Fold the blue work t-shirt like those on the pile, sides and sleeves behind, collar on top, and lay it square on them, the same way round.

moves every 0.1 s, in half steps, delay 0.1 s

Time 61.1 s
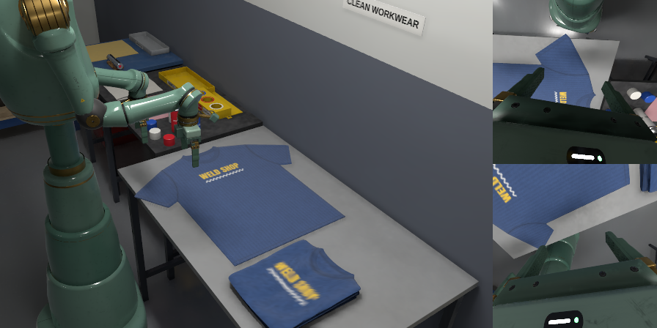C533 R459724600500600500540500408110e390673577 L407738658500600499461501592110e336675674

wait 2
L498500502 B500499500
L497500504 B500498501
L495500503 B501497502
L495500505 B501496502
L495500507500502500500 B501495502
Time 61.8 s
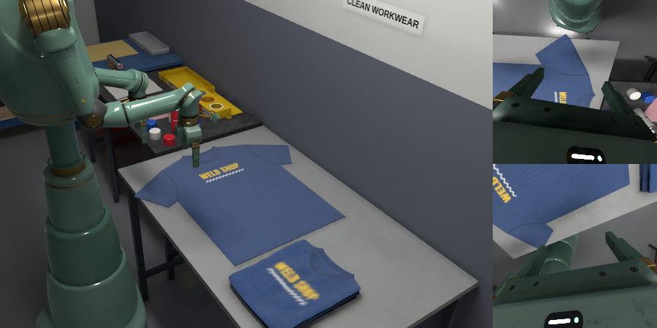C533 R460724600500600500540500408110e391673577 L407738658500600499460501592110e336675674

L494498509 B501494503
L494498509 B502492503
L494498511500502500500 B502491503
L492500511 B502491504
L490500512 B502490505
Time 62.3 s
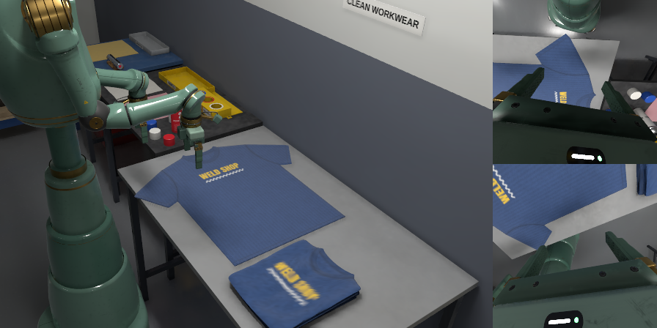C533 R463724598500600500541500409110e393673574 L407738658500600499461501592110e336675672

L489500514500502500500 B502489505
L489500516 B502488505
L487500516500502500500 B502488505
L487500516500502500500 B503487506
L489498518500502500500 B503486506
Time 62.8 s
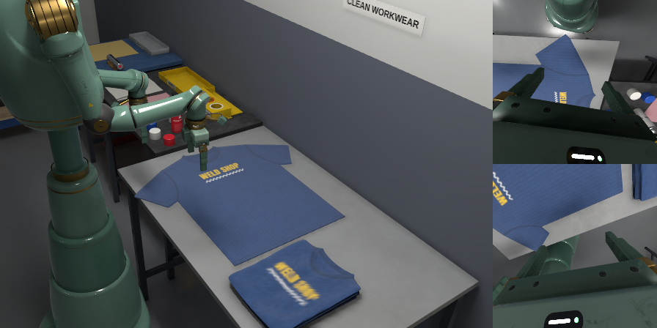C533 R466724595500600500543500409110e397673570 L407738658500600499461501592110e335676669

L488498520500502500500 B503485506
L486500520500504500500 B503485506
L484500520 B503484507
L484500521500502500500 B503484507
L484500521502504500500 B503484507
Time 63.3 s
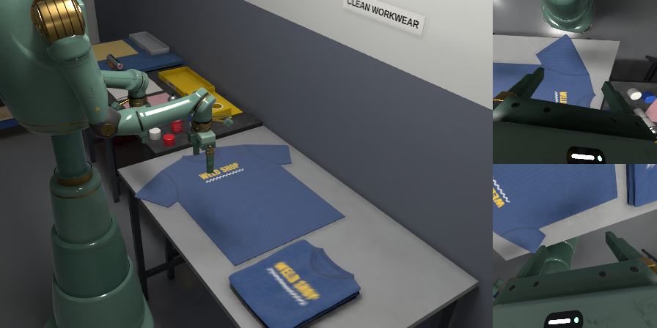C533 R471724592500600500544500410110e403673565 L407738658501600499461501592110e334676666

L486498522 B503483508
L486500522500502500500 B504482508
L484500521500502500500 B504483507
L484500521500504500500 B503483507
L483500525 B503482508
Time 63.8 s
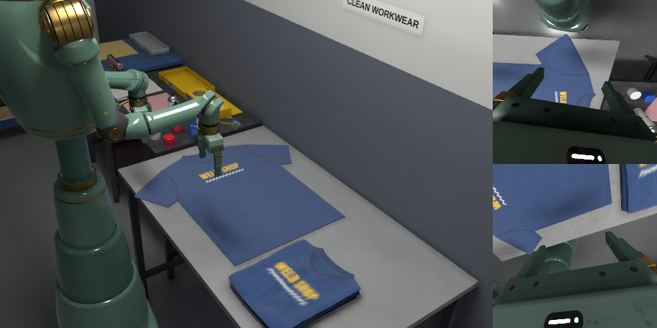C533 R478724587500600500547500412110e410673559 L407738658501600500461501592110e334675662

L484498523500504500500 B504482508
L484498523 B504483508
L486500524500502502500 B503483508
L486500522500502502500e488496522 B503483507
R498498500 L484498521500504500500 B503483507
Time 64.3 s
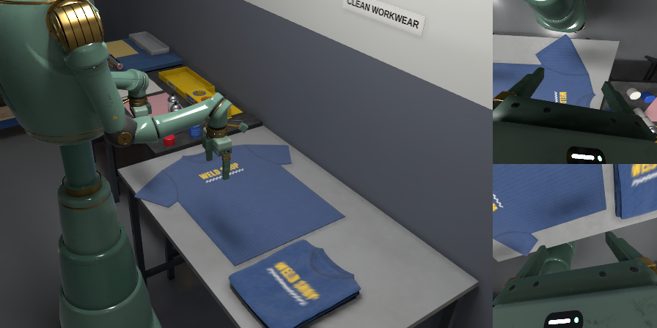C533 R483724584500600500549500413110e417673553 L407738658500600499461501592110e334674658

L484498521 B503483507
L484500521500502500500 B504483507
L484500520500502500500 B504484507
L486500520500504500500 B503485507
L486500520 B503485507
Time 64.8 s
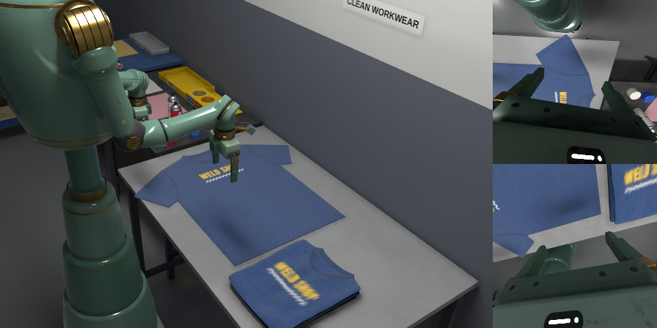C533 R489724580500600500552500414110e423673548 L407738658500600499461501592110e335673655

L486500520500502500500 B503485506
L489498518500502500500 B502486506
L489498518 B502487506
L487500516500502500500 B503488505
L489500514500502500500 B503489505
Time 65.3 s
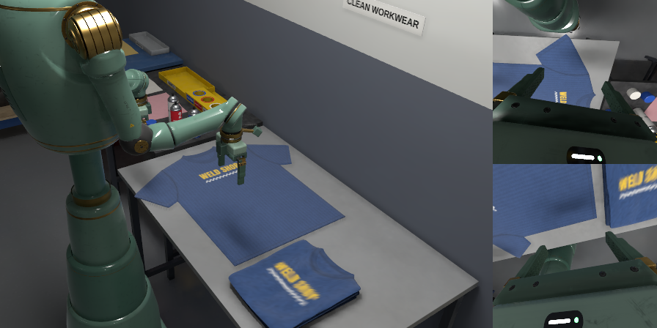C533 R495724576500600500554500416110e429673543 L407738658500600499460501592110e335672651

L491500515500502500500 B502490505
L490500512500502500500 B501490504
L490500510500502500500 B501491503
L492498509 B502492503
L494498509 B502493503
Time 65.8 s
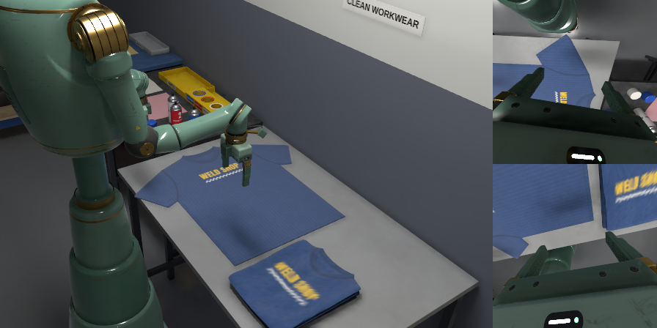C533 R498724574500600500555500416110e434673540 L407738657500600499461501592110e335671649

L494500509 B501494503
L495500507500502500500 B501495502
L495500505 B501496502
hold
L500500502 B500499501
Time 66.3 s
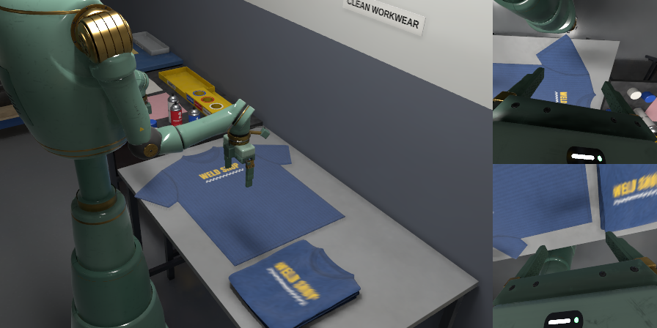C533 R500724573500600500556500417110e436673538 L407738658500600499461501592110e336670648

hold
hold
hold
hold
R500504500 L500502500
R500512500e500514500 L500512500e500514500
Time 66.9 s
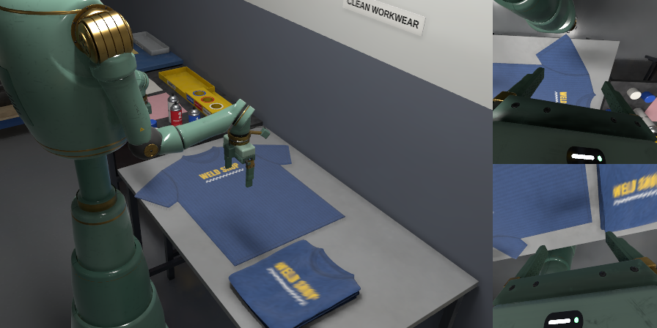C533 R500724573500600500556500417110e436673538 L407738658500600499461501592110e336670648

R500526500e500528500 L500526500e500528500
R500538500e500540500 L500540500e500540500
R500550500e500544498 L500550500e502542500
R500552500e501544496 L500552498e502544500
R500546500e500544498 L500546498e500542502
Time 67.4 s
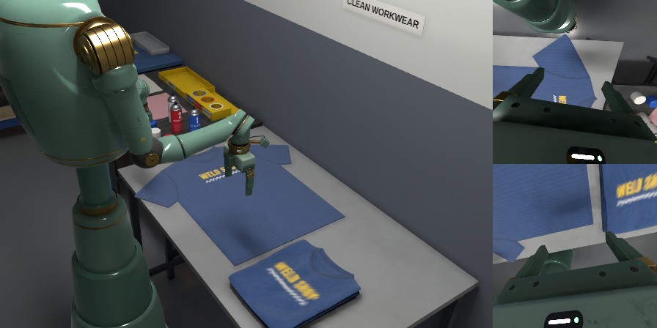C533 R500732574500600500556500417110e437681538 L407746658500600499461501592110e336677648

R498544500e500544500 L498544500e500542502
R498544500e500544500 L498544500e500542500
R500544500e500544500 L498544500e500542500
R500542498e500544500 L500542500e500544500
R500540500e500544502 L500540500e500544500
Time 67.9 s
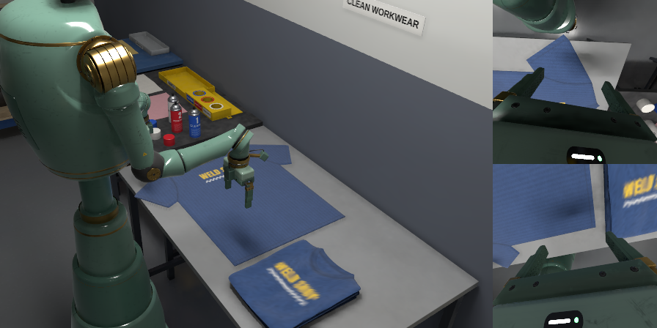C533 R500744574500600500556500417110e437692537 L407758658500600499461501592110e336689648

R500542500e500544500 L500542500e500542500
R500542500e500544500 L500544500e500542502
R500540500e500542500 L500542500e500542502
R500540500e500542502 L500540500e500542502
R500536500e500542502 L500534500e498542502
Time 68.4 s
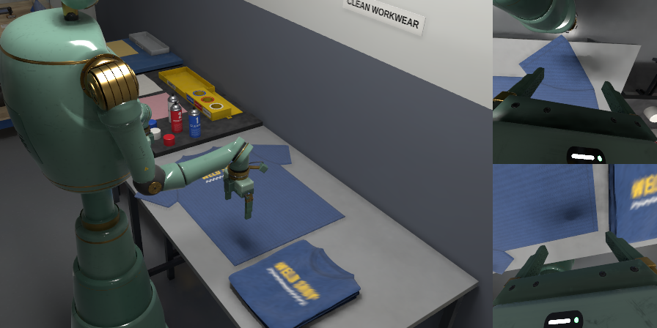C533 R500756574500600500556500417110e437704538 L407771658500600499461501592110e336700648

R500528500e497542506 L500526500e498540502
Re497526506 L498514500e498524502
hold
L500500500
R498502498
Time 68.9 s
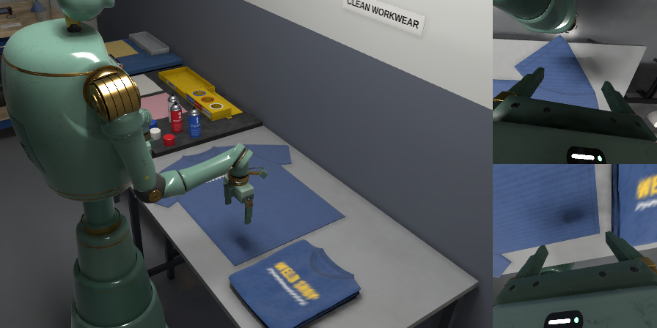C533 R500761574500600500556500417110e436711539 L407775658500600499461501592110e336707649

hold
hold
R502504498500494500500 L501502504500504500500
R502508498500488500495 L506504509500512500495
R505512497500482500500 L510506514500516500500
R505514497500478500497 L511506516500520500497
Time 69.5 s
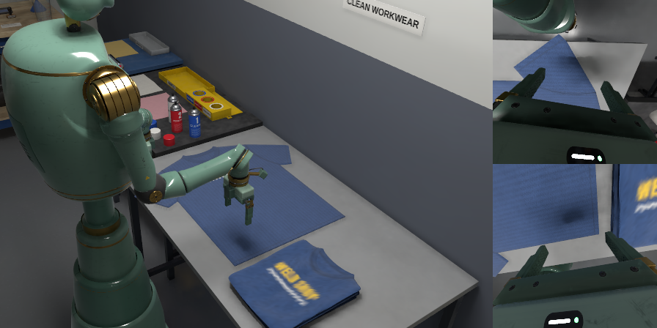C533 R501762573500600500559500419105e437711537 L408776659500600499464501593105e336707650

R507516495500476500500 L513506519500522500500
R507516497500474500496 L513508519500522500496
R507518495500470500500 L514508521500526500500
R509520496500468500496 L516508523500528500496
R509522494500468500500 L516510525500530500500
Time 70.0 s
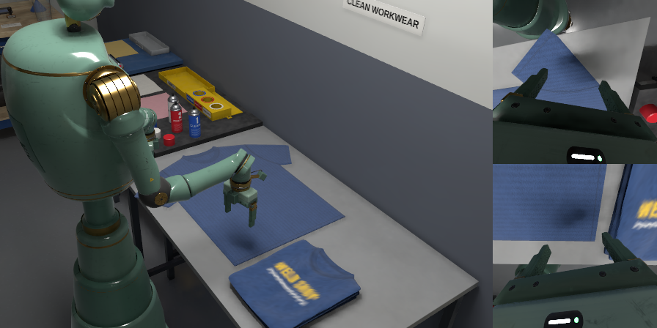C533 R502766572500600500576500435098e441711533 L411778663500600499484501599098e340706655

R509522494502466500496 L518510526500530500496
R509522494502464500500 L518510526500530500500
R509522494500462500495 L517512528500532500495
R509524494500462500500 L519512530500534500500
R509524496500462500496 L521512530500534498495
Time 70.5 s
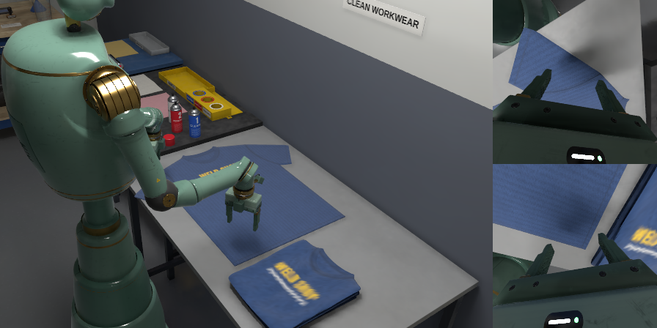C533 R505771571500600500591500459085e447710528 L415780669500600499508501600085e347705661

R509524494500462500500 L519510530500534498500
R511524494500460498495 L519512528500534500496
R511524494502462498500 L519512528502534500500
R509524494502462500496 L519512528500534500496
R509522494500462500500 L519510528500532500500
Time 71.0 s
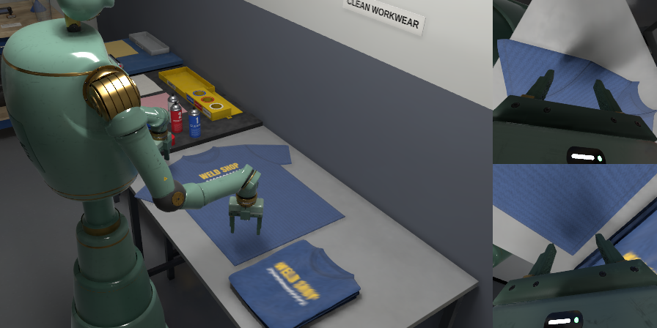C533 R507778570500600500600500493076e453708525 L420784677500600499539501592076e354703666

R509522494500462500496 L519510528500532500496
R509520494500466500500 L518510526500530498500
R507520493500468500497 L516508523500530498497
R509518496500470500500 L514508521502528500500
R507518495500470500497 L514508521502526500497
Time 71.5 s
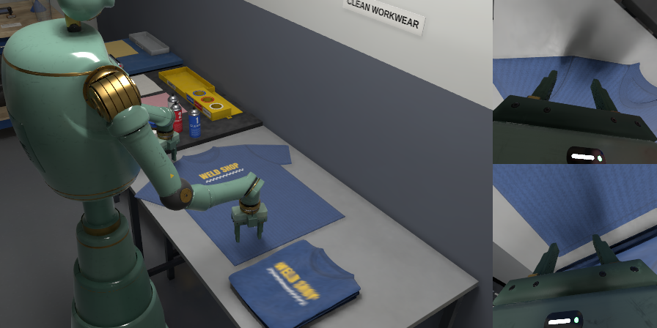C533 R510785568500600500596500529065e457705524 L426787685500600499566500575065e362701668

R507516495500472500500 L514508521500524500500
R507514495500476500500 L511506518500520500500
R505514497500480500500 L509506516500518500500
R504512499502482498500 L510504514500516498500
R502508498502486498500 L506504509500512500500
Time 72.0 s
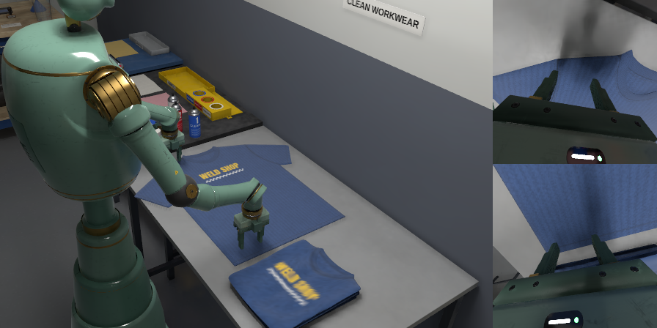C533 R512789567500600499586501550062e461704526 L429789690500600500580500560062e369699670

R500502498500494500503 L503500505500506500503
hold
R500498500500500500495 L498500500502500500495
L498500500
hold
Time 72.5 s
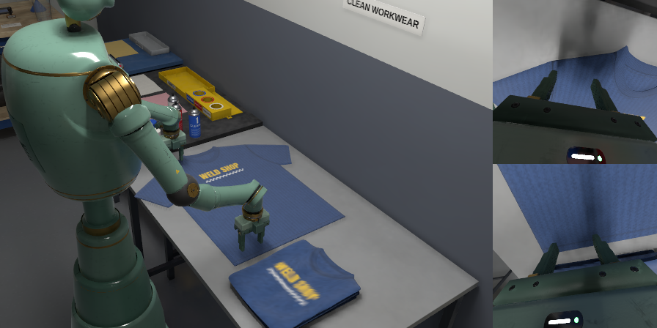C533 R513790566500600500583500556061e461703526 L430790691500600500584500555060e370699670

hold
R498500500
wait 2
Re497510495 Le491508503
R500498500e497518491 Le489514506
Re498522489 Le486518508
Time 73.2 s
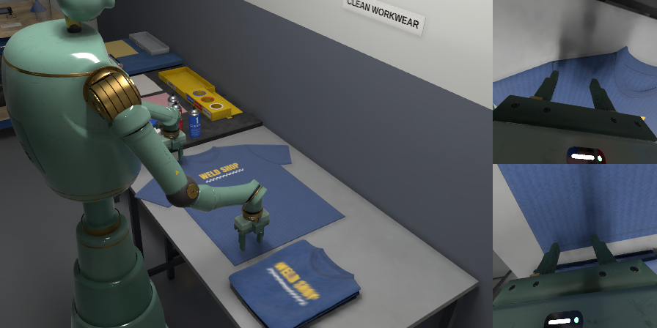C533 R513790566500600500583500556060e461704525 L430790691500600500584500555060e370699670

Re498520489 Le486518508
Re498524487 L500498500e486520508
Re498528487 Le484524509
Re498532487 Le484526511
R500498500500502500500e498534487 L500498498e483528513
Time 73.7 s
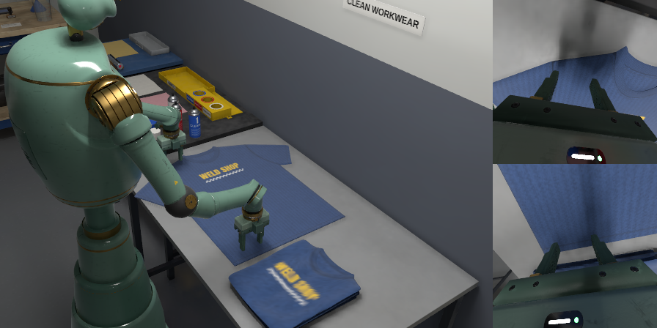C533 R513790566500600500583500556060e460710522 L430790691500600501584500555060e366705672

Re499536486 Le483530513
Re501540486 Le483534513
Re500540488 Le485534514
Re500542490 L500500500498500500500e487534516
Re502542490 L500500500e487534516
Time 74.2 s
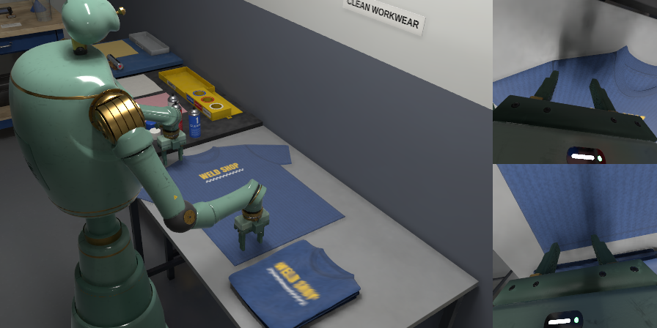C533 R513790566500600500583500555060e460720518 L430789691500600500584500555060e362713675

Re504544491 Le489534516
Re503542492 Le491534517
R500500500e505542495 Le491532517
Re507542495 Le493532517
Re507542495 Le493532517
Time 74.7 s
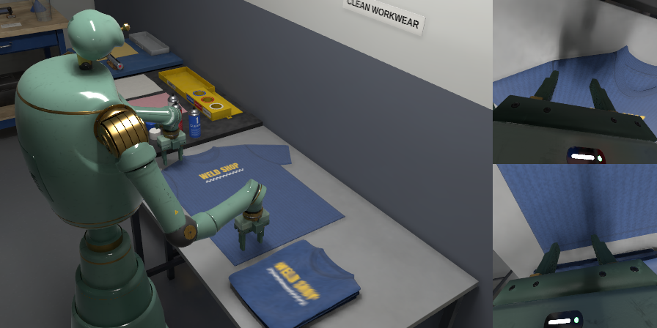C533 R513790566501600500583500555060e460731516 L430790691500600500584500555060e359722680

Re507540497 Le495532515
Re509540497 L500498498e497530516
Re511540498 Le497530518
Re511540498 Le497530518
Re513540498 Le499528518
